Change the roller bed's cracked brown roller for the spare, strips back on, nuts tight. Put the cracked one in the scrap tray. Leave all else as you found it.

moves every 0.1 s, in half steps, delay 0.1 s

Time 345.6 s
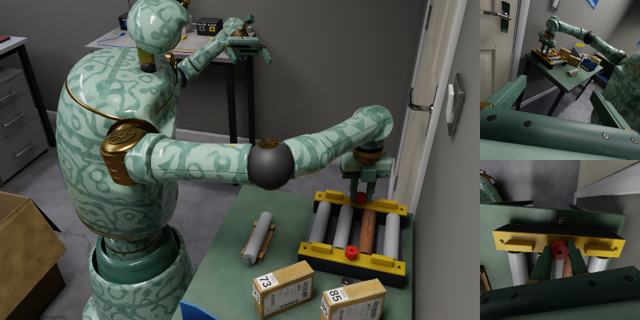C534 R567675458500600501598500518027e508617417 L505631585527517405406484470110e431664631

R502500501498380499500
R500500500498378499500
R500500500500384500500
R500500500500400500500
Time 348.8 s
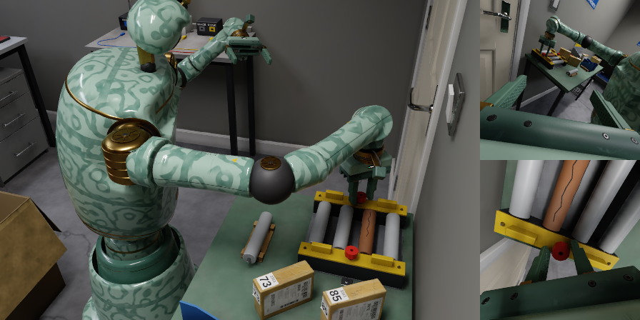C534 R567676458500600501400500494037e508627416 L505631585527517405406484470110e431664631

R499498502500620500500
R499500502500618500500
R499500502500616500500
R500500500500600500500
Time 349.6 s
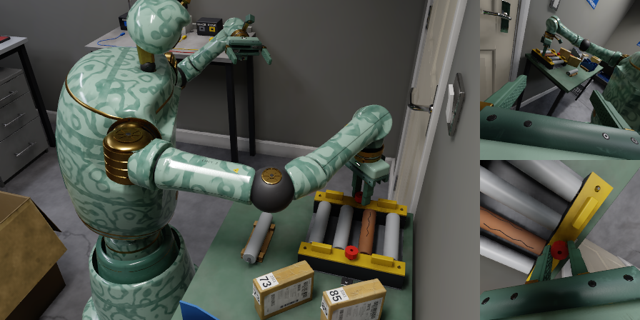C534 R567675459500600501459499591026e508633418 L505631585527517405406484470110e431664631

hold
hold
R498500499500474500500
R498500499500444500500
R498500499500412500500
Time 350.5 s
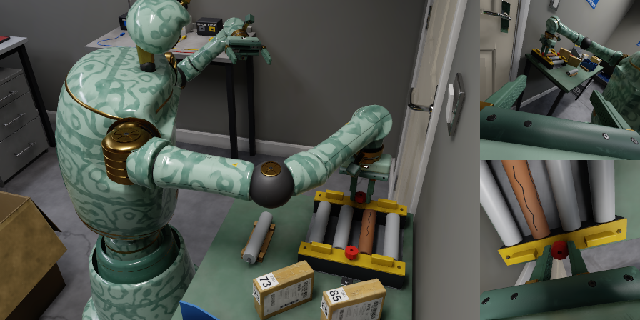C534 R567675459500600501401500516026e508628417 L505631585527517405406484470110e431664631

R500500497498378499500
R501500496500380500500
R501500496497380500500
R503500497498378499500
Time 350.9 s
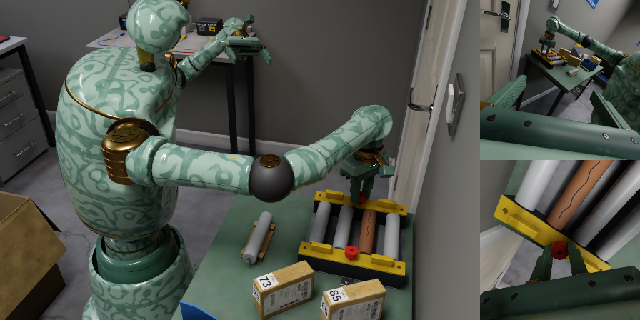C534 R566675459500600501432501426026e508624416 L505631585527517405406484470110e431664631

R503500497498378499500
R503500497498380499500
R503500497498378499500e500492500
R503500497498378499500
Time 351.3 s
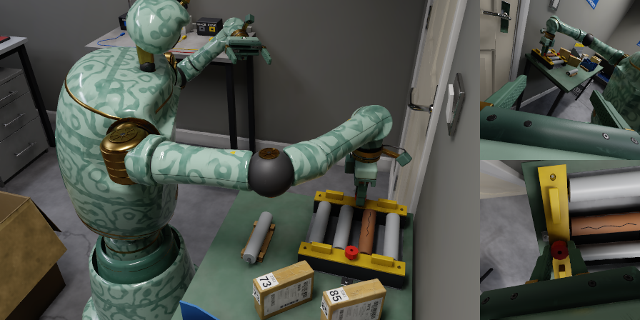C534 R566675459500600501502501400026e508621416 L505631585527517405406484470110e431664631

R504500498498378499500
R504500498498378499500
R504500498498380499500
R503500500498378499500
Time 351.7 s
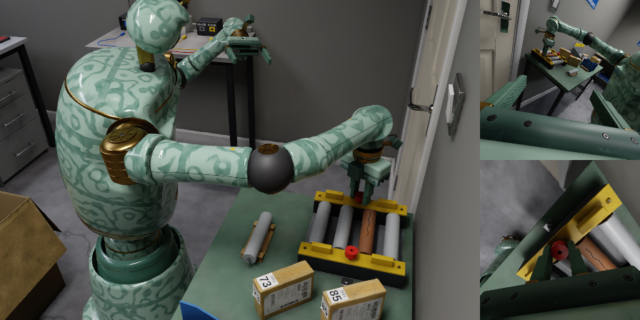C534 R566675458500600501584501445026e508619416 L505631585527517405406484470110e431664631

R503500500498380499500
R503500500498378499500
R503500500498378499500
R502500501498378499500
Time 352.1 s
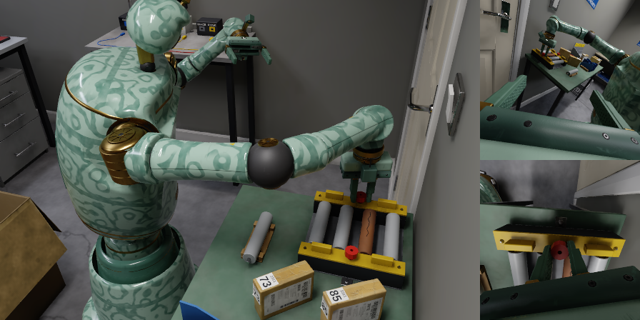C534 R567675458500600501598500518026e508616417 L505631585527517405406484470110e431664631

R500500500498378499500
R500500500498378499500
R500500500500384500500
R500500500500402500500
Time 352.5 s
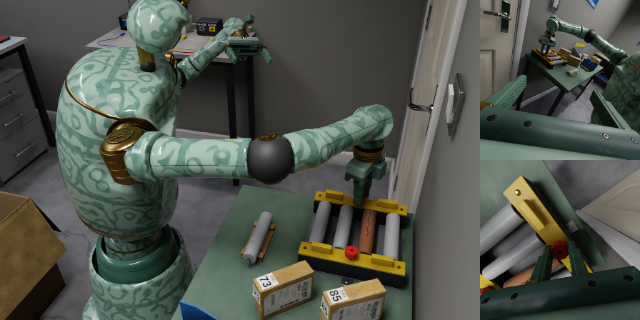C534 R567675459500600501550499586026e508614417 L505631585527517405406484470110e431664631

R498500499500424500511
R498500499500460500500
R498498499500486500500
hold
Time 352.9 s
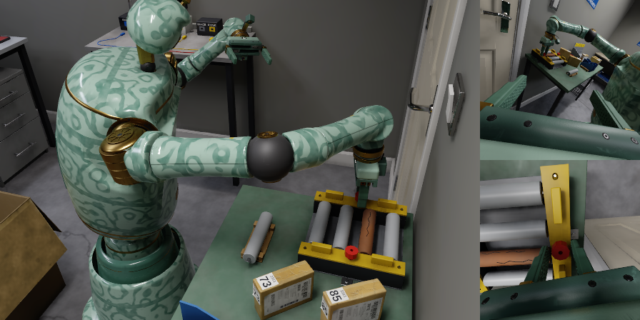C534 R567675458500600501517499599037e507613417 L505631585527517405406484470110e431664631

R499498502500504500500
R500500500500526500500
R500500500500552500500
R498498499500582500500
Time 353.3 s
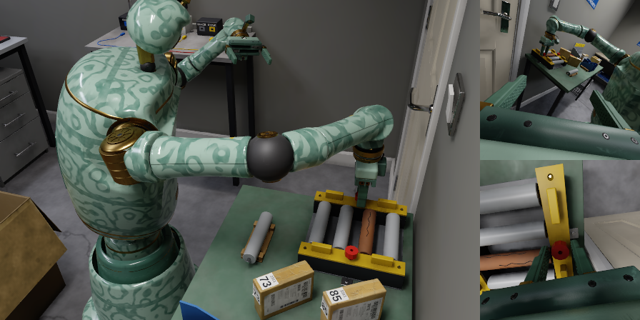C534 R567675458500600501541499591037e508614418 L505631585527517405406484470110e431664631

R497498500500604500500e501514496
R498498499501614498500
R500500500501616498500
R499498502500616500500
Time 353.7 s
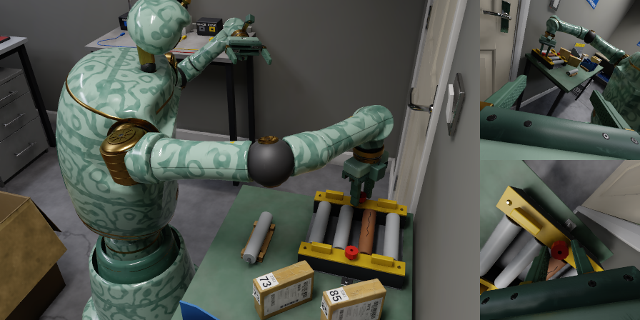C534 R567675458500600501591499542037e508616417 L505631585527517405406484470110e431664631

R499500502500614500500
R500500500498616499500
R498498499500618497500
R497498500501616498500
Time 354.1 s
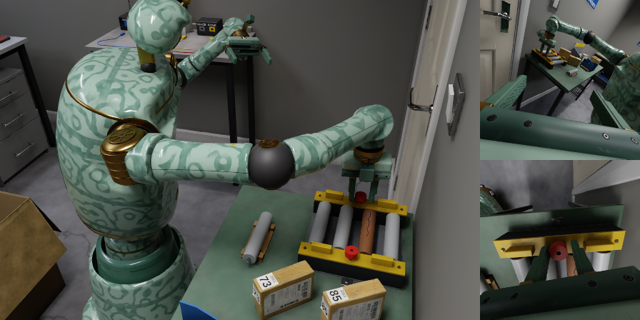C534 R567675458500600500592500461037e508618417 L505631585527517405406484470110e431664631

R499498502501616498500
R500500500500616500500
R500500500500616500500
R498500499501616498500
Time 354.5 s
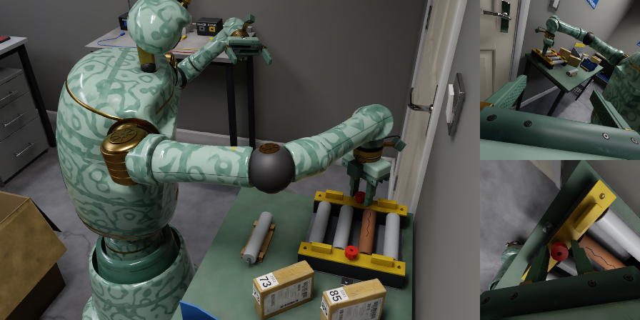C534 R567675458500600500533500405037e508620417 L505631585527517405406484470110e431664631

R497498500501616498500
R500498500500616500500
R500500500500616500500
R499500502500616500500e500522500
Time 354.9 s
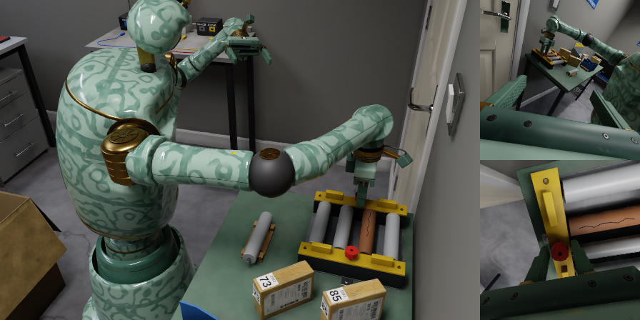C534 R567675459500600501452501412037e508623416 L505631585527517405406484470110e431664631

R498498499501616498500
R498500499501614498500
R500498500500614500500
R499498502500594500500
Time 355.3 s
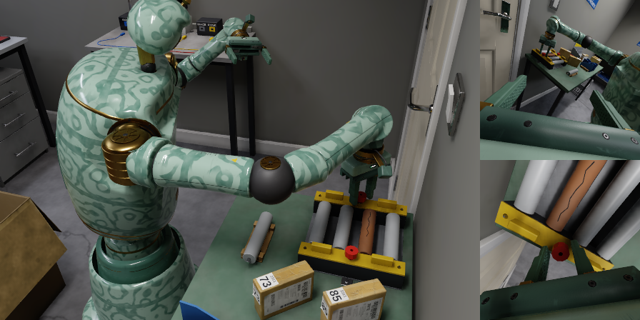C534 R567675458500600501403501477037e508627416 L505631585527517405406484470110e431665631

R499498502500570500463
R497500500500540500500
R501500498
hold
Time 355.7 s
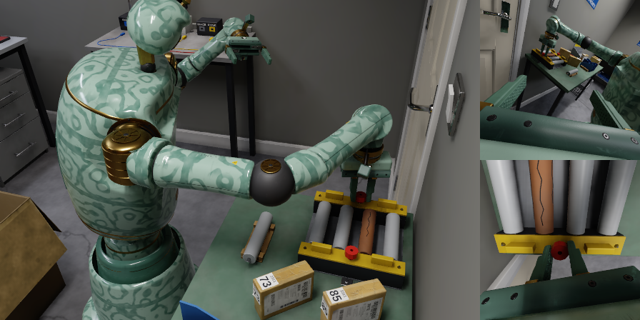C534 R567675459500600501401500510026e508628416 L505631585527517405406484470110e431664631

hold
hold
R500500500500474500500
R500500500500446500500
R498500499500416500500
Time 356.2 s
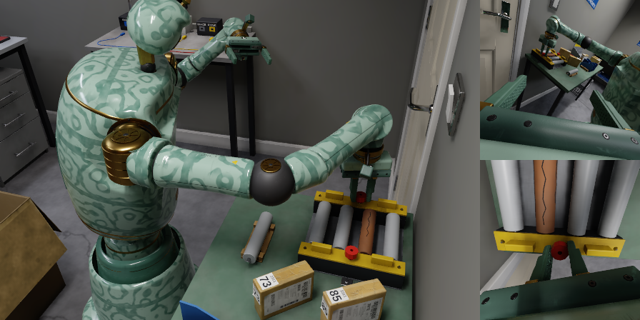C534 R567675459500600501400500492026e508627416 L505631585527517405406484470110e431665631

R498500499500396500500
R498500499500386500500
R501500498499386502500
R501500498499384502500
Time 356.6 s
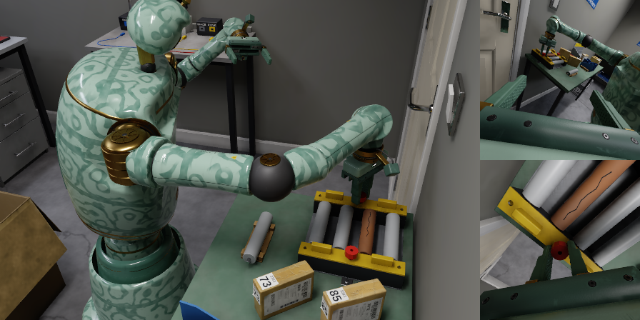C534 R567675459500600501434501425026e508624416 L505631585527517405406484470110e431665631

R501500498500382500500
R501500498500384500500
R501500498500384500500
R501500498500384500500
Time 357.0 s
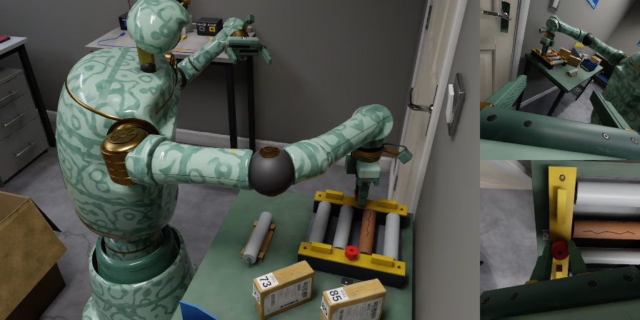C534 R567675459500600501512501401026e508620416 L505631585527517405406484470110e431665631

R501500498500382500500
R501500498500386500500
R500500500500384500500
R500500500500384500500
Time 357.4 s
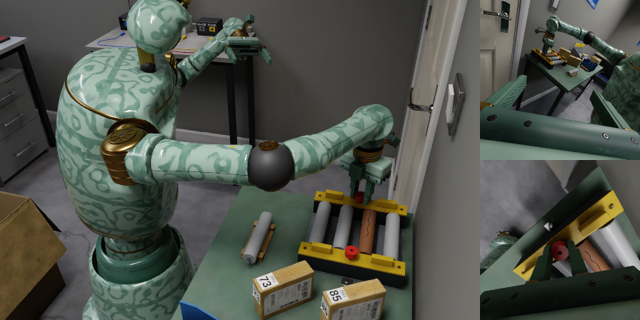C534 R567675459500600501582501443026e508618417 L505631585527517405406484470110e431665631

R500500500500384500500
R500500500500384500500
R500500500500384500500e500496503
R498500499500384500500
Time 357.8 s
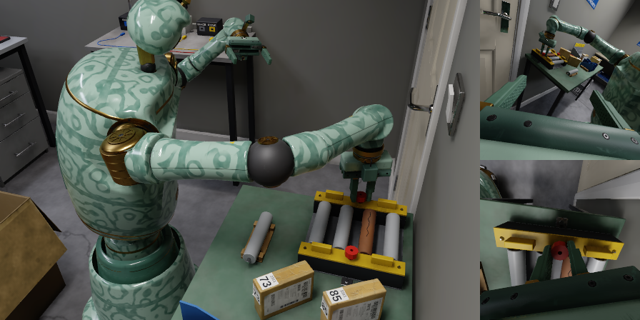C534 R567675459500600501597500522026e508616417 L505631585527517405406484470110e431664631

R498500499500384500500
R498500499499384502500
R498500499500388500500
R498500499500404500500
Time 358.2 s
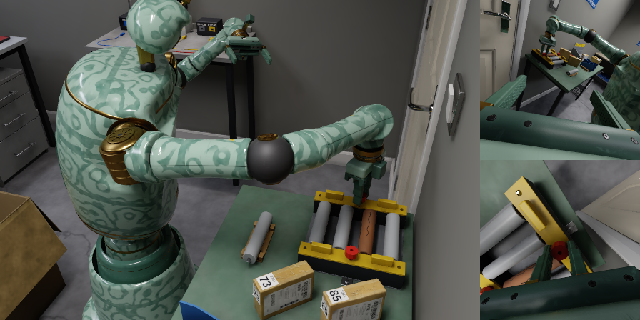C534 R567675459500600501549499587026e508614417 L505631585527517405406484470110e431664631

R498500499500428500500
R498494499499460502500
R498488499
R498488499500498500500
